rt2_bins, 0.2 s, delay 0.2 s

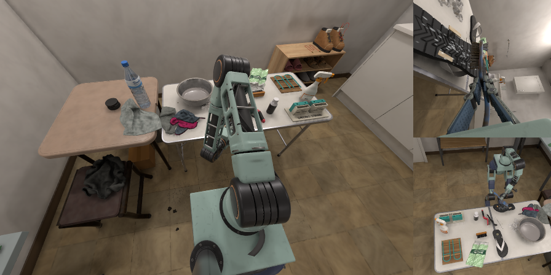R 466 -135 106, 68 -71 -18, 21 -5 98, 9. Base. Camera -10 124 729, 55 -9 -83, -16 -99 0

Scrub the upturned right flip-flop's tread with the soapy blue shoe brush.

0 134 91 114 128 128 128 255 128 128 128
